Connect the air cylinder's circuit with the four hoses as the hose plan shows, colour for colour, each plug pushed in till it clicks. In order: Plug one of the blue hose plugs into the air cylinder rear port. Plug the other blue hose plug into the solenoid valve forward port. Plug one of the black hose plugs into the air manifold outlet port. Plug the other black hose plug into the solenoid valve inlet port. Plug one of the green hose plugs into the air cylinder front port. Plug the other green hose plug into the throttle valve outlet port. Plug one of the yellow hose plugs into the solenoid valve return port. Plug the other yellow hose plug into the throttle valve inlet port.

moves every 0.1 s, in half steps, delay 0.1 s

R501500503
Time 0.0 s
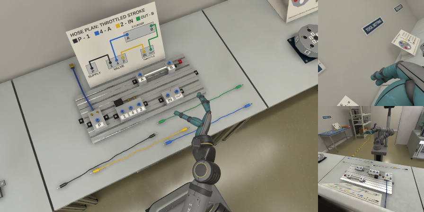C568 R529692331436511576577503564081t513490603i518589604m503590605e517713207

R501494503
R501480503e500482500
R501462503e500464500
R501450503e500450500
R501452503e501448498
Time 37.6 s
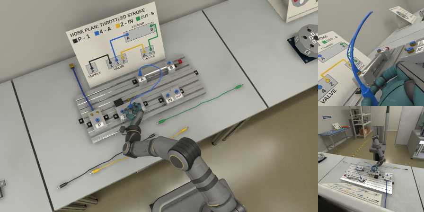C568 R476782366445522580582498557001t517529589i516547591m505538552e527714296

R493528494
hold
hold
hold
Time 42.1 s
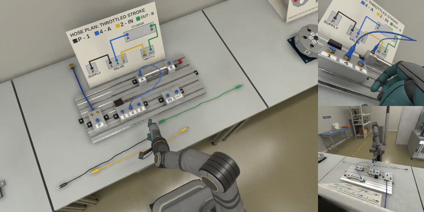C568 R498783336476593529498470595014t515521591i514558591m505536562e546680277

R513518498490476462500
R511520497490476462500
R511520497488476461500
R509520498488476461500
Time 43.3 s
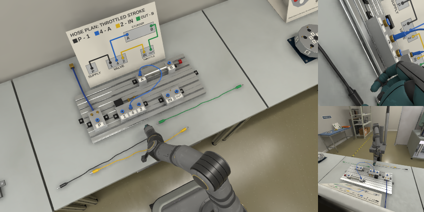C568 R503794335527595514452500588014t515521591i514558591m505536562e540683278

hold
hold
R498508501502498499500
R495518503502496499500
R495526503
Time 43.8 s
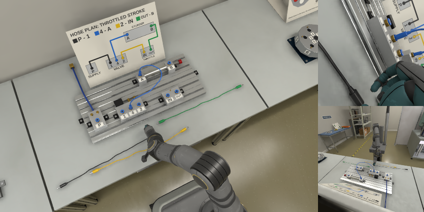C568 R503794335527595514451501587014t515521591i514558591m505536562e540684278

R495528503t500502500i500498500
R498524501t500505500i501495500
R500516500
Ri501495500
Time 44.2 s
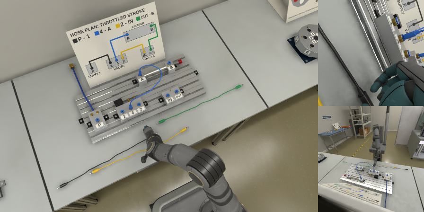C568 R502799335527595515450500587012t515522591i514556591m505536562e538686281

R502502501t500502500i500495500
Ri500495500
Rt500502500i500495500
Rt500503500i501495500
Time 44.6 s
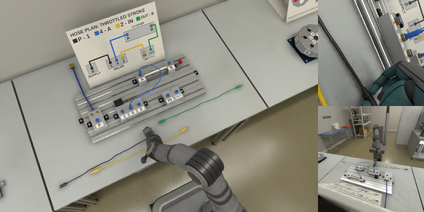C568 R502800335527595515450500587005t515526591i515550592m505536562e537687281

Rt500503498i501496498
Rt502513492i503488491m500500498
Rt503521486i505481484m500500497
Rt503523485i505479483
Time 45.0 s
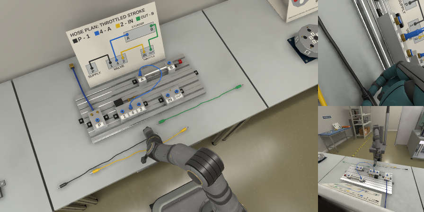C568 R502800335527595515450500587002t515527590i515548591m505536562e537687281

Rt503524485i505478483m500500497
Rm500500497
hold
R499490502499500504500t503520488i505480485m500500497
